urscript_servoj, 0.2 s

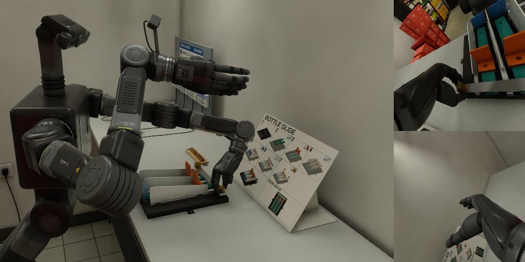R joints 96 58 -44 127 -134 91 -36, 471 -246 546, 83 54 -11, 54 -84 -8, 96, tips 15 -12 123, 21 106 124, 4 106 125, -13 107 122, -28 104 102. L joints 81 0 -80 24 110 -101 -115, 532 40 57, -1 0 -100, 77 64 0, 20, tips 15 -28 124, 24 -65 125, 6 -62 125, -10 -43 56, -22 -42 51. Torso joints 316. Base. Camera 275 -1138 721, 13 93 -35, 99 -13 2
servoj([1.6808, 1.0201, -0.7754, 2.2118, -2.3394, 1.5933, -0.6268]) # right
rq_move(0) # right
set_thumb([0.015, -0.012, 0.123]) # right
set_index([0.021, 0.106, 0.124]) # right
set_middle([0.004, 0.106, 0.125]) # right
set_ring([-0.013, 0.107, 0.122]) # right
set_little([-0.028, 0.104, 0.102]) # right
servoj([1.4056, -0.0022, -1.3992, 0.4235, 1.9214, -1.7557, -1.9991]) # left
rq_move(202) # left
set_thumb([0.015, -0.028, 0.124]) # left
set_index([0.024, -0.065, 0.125]) # left
set_middle([0.006, -0.062, 0.125]) # left
set_ring([-0.010, -0.043, 0.056]) # left
set_little([-0.022, -0.042, 0.051]) # left
set_torso([0.316])
set_base([0.000, 0.000, 0.0000])

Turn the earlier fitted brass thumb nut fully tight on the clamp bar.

servoj([1.6809, 1.0189, -0.7760, 2.2112, -2.3402, 1.5938, -0.6269]) # right
servoj([1.4064, 0.0029, -1.3986, 0.4321, 1.9206, -1.7574, -1.9981]) # left
rq_move(239) # left
set_thumb([0.015, -0.035, 0.123]) # left
set_index([0.023, -0.061, 0.124]) # left
set_middle([0.006, -0.058, 0.124]) # left
set_base([0.000, 0.000, -0.0001])
